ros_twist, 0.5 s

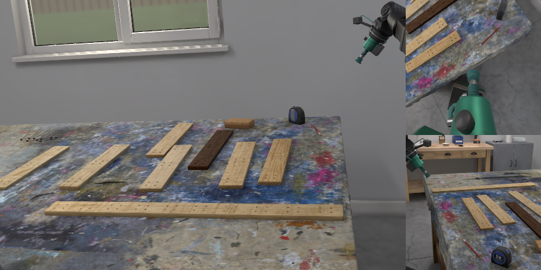R -151 -565 281, 28 -53 -80, -90 -44 -2, 40. Camera 1311 743 577, -51 -82 -26, -83 55 -8

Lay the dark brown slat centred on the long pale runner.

twist: {linear: {x: 0.036, y: -0.025, z: -0.005}, angular: {x: -0.03, y: 0.01, z: 0.06}}
gripper: {position: 0.040}
